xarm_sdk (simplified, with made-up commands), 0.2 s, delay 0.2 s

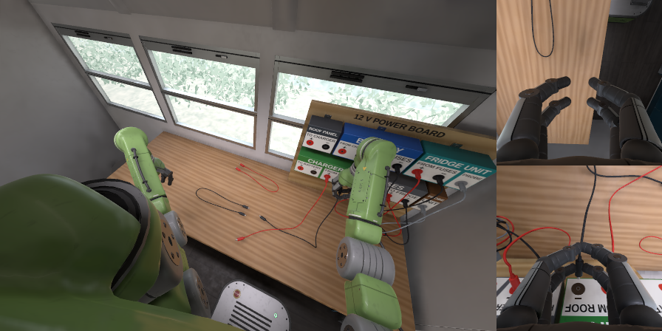R 591 -170 217, 4 0 -100, -4 100 0, 0, tips 18 -1 147, 18 8 147, -18 10 145, -18 -11 145. L 325 526 223, 0 0 -100, -100 -2 0, 26, tips 18 21 147, 18 -21 147, -18 -21 147, -18 21 147. Base. Camera 104 32 828, 59 26 -76, 40 -92 0
right.set_servo_cartesian([591.2, -169.9, 217.3, -180.0, 2.1, -177.7])
right.set_gripper_position(0)
right.move_thumb(18.3, -1.0, 146.5)
right.move_index(18.4, 7.6, 147.0)
right.move_middle(-18.4, 10.3, 144.9)
right.move_ring(-18.4, -11.4, 144.6)
left.set_servo_cartesian([324.9, 526.2, 222.6, -179.9, 0.1, -88.7])
left.set_gripper_position(176)
left.move_thumb(18.4, 21.2, 146.6)
left.move_index(18.4, -20.9, 146.7)
left.move_middle(-18.4, -20.9, 146.7)
left.move_ring(-18.4, 20.9, 146.7)
base.move(0.0, 0.0, 0.0)

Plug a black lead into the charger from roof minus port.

right.set_servo_cartesian([613.5, -171.5, 213.0, -180.1, 2.5, -175.3])
right.move_thumb(18.4, 39.2, 111.1)
right.move_index(18.4, -45.4, 93.7)
right.move_middle(-18.4, -39.1, 99.8)
right.move_ring(-18.4, 37.5, 102.5)
left.set_servo_cartesian([325.2, 526.1, 222.4, -179.9, 0.1, -88.7])
left.set_gripper_position(173)
left.move_thumb(18.4, 20.5, 147.0)
left.move_index(18.4, -20.6, 146.8)
left.move_middle(-18.4, -20.6, 146.8)
left.move_ring(-18.4, 20.6, 146.8)
